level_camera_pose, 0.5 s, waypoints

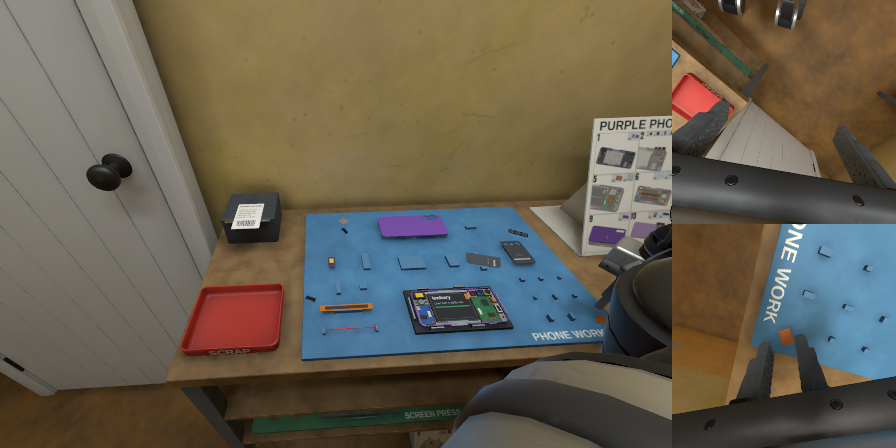R 483 429 288, 0 100 0, -57 0 82, 24. L -272 171 42, 0 100 0, -82 0 -57, 110. Base. Head -35 39. Camera 477, 0 64 77, 100 0 0
R621607322500600500443500582024 L432543260500600500418500443110 B500500500 E500500

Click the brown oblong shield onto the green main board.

R621608322500600500439500579024 E501500
